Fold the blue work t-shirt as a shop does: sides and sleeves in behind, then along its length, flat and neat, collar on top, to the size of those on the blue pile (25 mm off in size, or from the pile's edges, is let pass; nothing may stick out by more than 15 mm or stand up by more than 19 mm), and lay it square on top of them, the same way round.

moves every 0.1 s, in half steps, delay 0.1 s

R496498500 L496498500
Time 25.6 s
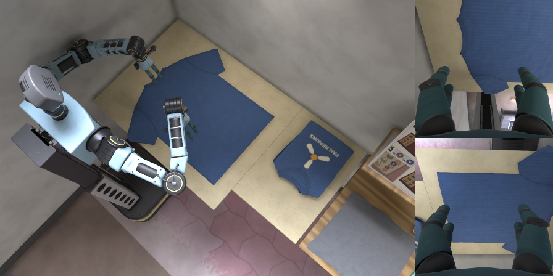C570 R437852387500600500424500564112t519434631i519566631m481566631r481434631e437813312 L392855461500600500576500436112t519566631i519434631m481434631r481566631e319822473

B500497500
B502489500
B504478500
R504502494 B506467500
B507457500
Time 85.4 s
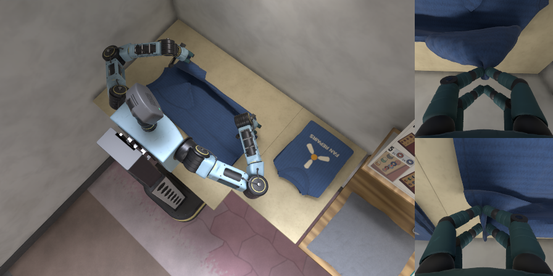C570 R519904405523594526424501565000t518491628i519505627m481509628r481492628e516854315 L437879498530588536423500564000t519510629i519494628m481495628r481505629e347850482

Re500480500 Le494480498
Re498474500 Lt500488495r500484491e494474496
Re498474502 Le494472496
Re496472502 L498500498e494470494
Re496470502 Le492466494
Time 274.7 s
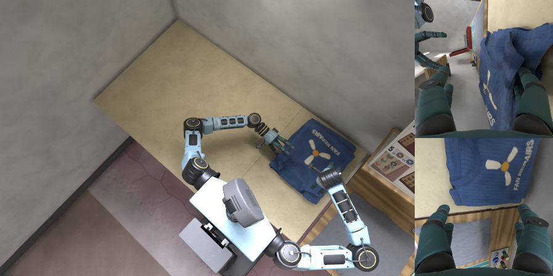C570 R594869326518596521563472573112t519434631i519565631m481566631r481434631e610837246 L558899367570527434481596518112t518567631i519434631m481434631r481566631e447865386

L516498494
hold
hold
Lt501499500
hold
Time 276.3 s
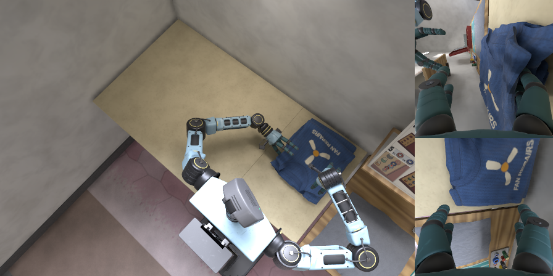C570 R594869326518596521563472573112t519434631i519565631m481566631r481434631e610837246 L562899366570527434480596518112t518566631i519434631m481434631r481566631e450866386

L516500502
L516498502
L518498504
L518498504
L518500506t501500501
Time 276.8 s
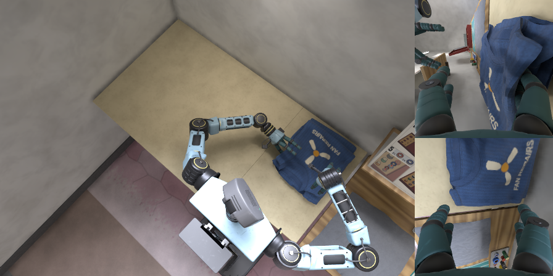C570 R594869326518596521563472573112t519434631i519565631m481566631r481434631e610837246 L565899367570527433480596518112t518566631i519434631m481434631r481565632e454866386

L518500506e522498500
L518498506e524498500
L518500508r500501499e524498500
L518500508e524500500
L518500510t499501499e524500498
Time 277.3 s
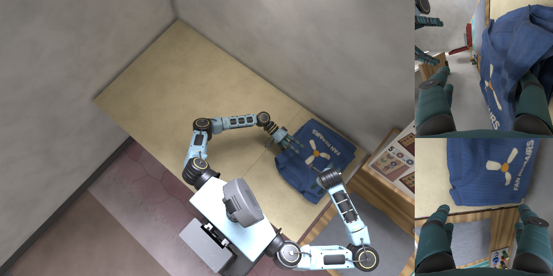C570 R594869326518596521563472573112t519434631i519565631m481566631r481434631e610837246 L569899368570527433481596518112t519566632i519434631m481434631r481565632e458866386

L516498510e524500498
L512498508e518500498
Le512500498
hold
hold
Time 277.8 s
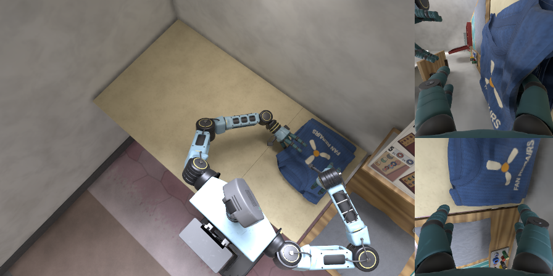C570 R594869326518596521563472573112t519434631i519565631m481566631r481434631e610837246 L572899370570527433480596518112t518566631i519434631m481434631r481566631e462866385

hold
hold
Lt500499500
Lr500501500
L500500500500500498500
hold
hold
Lt500501500
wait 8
Lt500500499
hold
Lr500500499
hold
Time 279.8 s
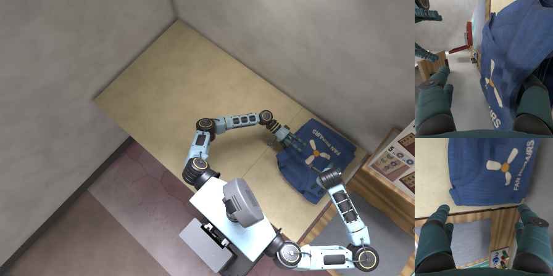C570 R594869326518596521563472573112t519434631i519565631m481566631r481434631e610837246 L572899370570526434481596518112t519566631i519434631m481434631r481566631e462866385

hold
hold
Lt500501501r500501500
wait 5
Lt500499500
hold
hold
Lt500500499r500501500
hold
hold
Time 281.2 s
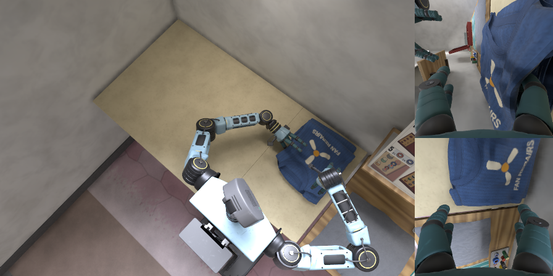C570 R594869326518596521563472573112t519434631i519565631m481566631r481434631e610837246 L572899370570526434481596518112t519565631i519434631m481434631r481566631e462866385

hold
Lt499501500
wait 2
L496498502
L494498506
L490498510r500500501
L488496514t500500501
L486492516
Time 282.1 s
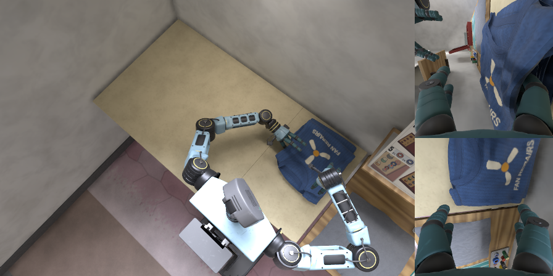C570 R594869326518596521563472573112t519434631i519565631m481566631r481434631e610837246 L571899371570526434481597518112t518566631i519434631m481434631r481566631e462866385

L484488516
L480488518t501500500r500500499
L478490520
L474494522
L470496524
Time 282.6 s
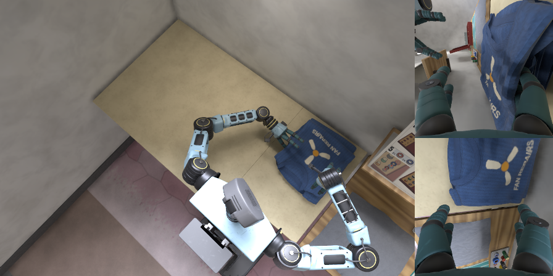C570 R594869326518596521563472573112t519434631i519565631m481566631r481434631e610837246 L568897375570526434481597518112t519566632i519434631m481434631r481566632e459865386

L468498526502500502500
L466496526
L466496526502500502500e482486508
L466494526502500502500
L466494524504500504500
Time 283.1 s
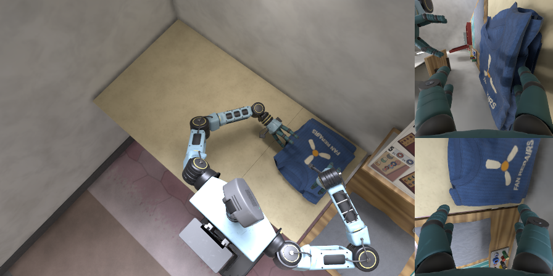C570 R594869326518596521563472573112t519434631i519565631m481566631r481434631e610837246 L562896380570527434480596519112t519566631i519434631m481434631r481566631e455864387

L464490522506500508500
L464488518510500510500
L468484514512500512500
L472480510514500514500
L476476504514500516500
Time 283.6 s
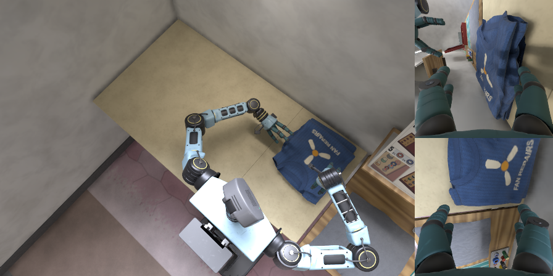C570 R594869326518596521563472573112t519434631i519565631m481566631r481434631e610837246 L555895385568535436475594524112t519566631i519434631m481434631r481566631e450860389

L482466498516500518500
L484456494518500520500
L488448490520502522500
L490444486522502522500
L490444486520500522500
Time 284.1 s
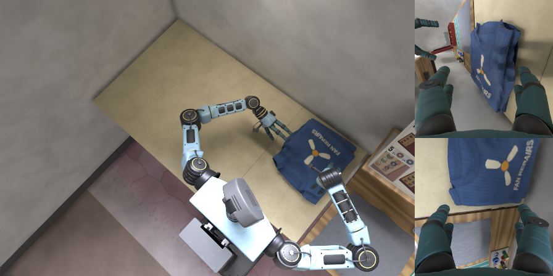C570 R594869326518596521563472573112t519434631i519565631m481566631r481434631e610837246 L552888385563551441463586535112t519566631i519434631m481434631r481566631e446852391

L492446484520500520500e498454512
L492450484518500518500e506456512
L492454484516502518500
L492456484514502516500
L492458484514500516500
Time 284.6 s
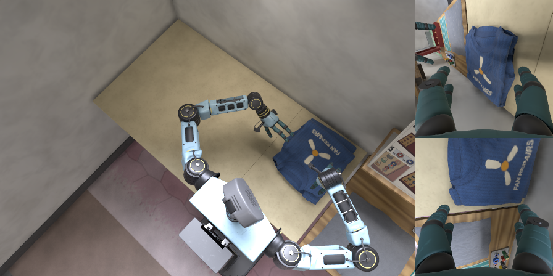C570 R594869326518596521563472573112t519434631i519565631m481566631r481434631e610837246 L550878382555566448452575545112t519566631i519434631m481434631r481566631e445843394

L494460482514500514500
L494464482512500512500
L496474486508500508500
hold
hold
